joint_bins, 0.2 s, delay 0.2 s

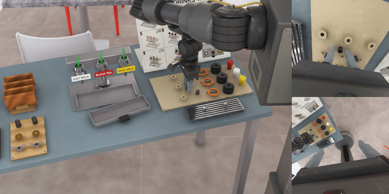R joints 145 -7 -133 103 -30 43 -158, 457 -7 447, 0 0 -100, 0 -100 0, 110. L joints 75 40 -120 96 -51 -15 68, 450 322 21, 0 0 -100, 97 26 0, 34. Torso joints 868. Base. Camera -840 465 1131, 74 2 -67, 0 -100 -3

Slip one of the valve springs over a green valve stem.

128 128 128 128 128 128 128 255 128 128 128 127 128 128 128 24 128 128 128 128
